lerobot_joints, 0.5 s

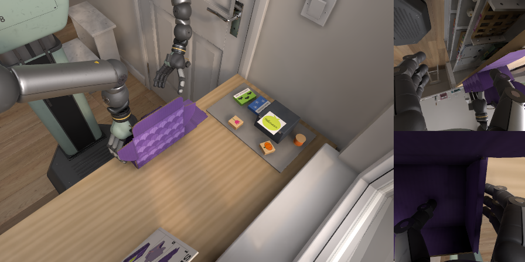R joints 86 -9 -117 90 -71 -15 -84, 439 65 810, 21 -10 -97, 6 -99 11, 80, tips 0 -50 145, 23 47 147, 0 47 147, -23 48 147. L joints 67 98 -128 113 -6 22 -85, 288 367 794, 33 -63 -71, 94 12 33, 110, tips 0 65 145, 23 -64 147, 0 -63 147, -23 -64 147. Torso joints 765. Base. Camera 903 -109 1608, -38 41 -83, 69 72 5
{"right_j1.pos": 86.4, "right_j2.pos": -9.0, "right_j3.pos": -117.5, "right_j4.pos": 90.2, "right_j5.pos": -70.7, "right_j6.pos": -14.8, "right_j7.pos": -83.8, "right_grip.pos": 63, "right_thumb_x.pos": 0.0, "right_thumb_y.pos": -50.2, "right_thumb_z.pos": 145.3, "right_index_x.pos": 23.0, "right_index_y.pos": 47.0, "right_index_z.pos": 146.7, "right_middle_x.pos": 0.0, "right_middle_y.pos": 47.5, "right_middle_z.pos": 146.7, "right_ring_x.pos": -23.0, "right_ring_y.pos": 47.6, "right_ring_z.pos": 146.6, "left_j1.pos": 66.8, "left_j2.pos": 97.8, "left_j3.pos": -128.4, "left_j4.pos": 112.7, "left_j5.pos": -6.1, "left_j6.pos": 21.7, "left_j7.pos": -85.3, "left_grip.pos": 87, "left_thumb_x.pos": 0.0, "left_thumb_y.pos": 64.7, "left_thumb_z.pos": 145.2, "left_index_x.pos": 23.0, "left_index_y.pos": -64.2, "left_index_z.pos": 146.9, "left_middle_x.pos": 0.0, "left_middle_y.pos": -63.3, "left_middle_z.pos": 146.9, "left_ring_x.pos": -23.0, "left_ring_y.pos": -64.3, "left_ring_z.pos": 146.9, "t1.pos": 764.5, "forward.pos": 0.0, "left.pos": 0.0, "turn_left.pos": 0.0}

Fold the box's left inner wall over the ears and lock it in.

{"right_j1.pos": 86.5, "right_j2.pos": -8.9, "right_j3.pos": -117.4, "right_j4.pos": 90.5, "right_j5.pos": -70.8, "right_j6.pos": -14.9, "right_j7.pos": -83.6, "right_grip.pos": 63, "right_thumb_x.pos": 0.0, "right_thumb_y.pos": -50.1, "right_thumb_z.pos": 145.3, "right_index_x.pos": 23.0, "right_index_y.pos": 47.1, "right_index_z.pos": 146.7, "right_middle_x.pos": 0.0, "right_middle_y.pos": 47.9, "right_middle_z.pos": 146.6, "right_ring_x.pos": -23.0, "right_ring_y.pos": 47.2, "right_ring_z.pos": 146.5, "left_j1.pos": 66.7, "left_j2.pos": 97.7, "left_j3.pos": -128.5, "left_j4.pos": 112.5, "left_j5.pos": -5.9, "left_j6.pos": 21.8, "left_j7.pos": -85.3, "left_grip.pos": 89, "left_thumb_x.pos": 0.0, "left_thumb_y.pos": 65.7, "left_thumb_z.pos": 145.2, "left_index_x.pos": 23.0, "left_index_y.pos": -64.5, "left_index_z.pos": 146.8, "left_middle_x.pos": 0.0, "left_middle_y.pos": -63.3, "left_middle_z.pos": 146.6, "left_ring_x.pos": -23.0, "left_ring_y.pos": -64.5, "left_ring_z.pos": 146.7, "t1.pos": 764.5, "forward.pos": 0.0, "left.pos": 0.0, "turn_left.pos": 0.0}
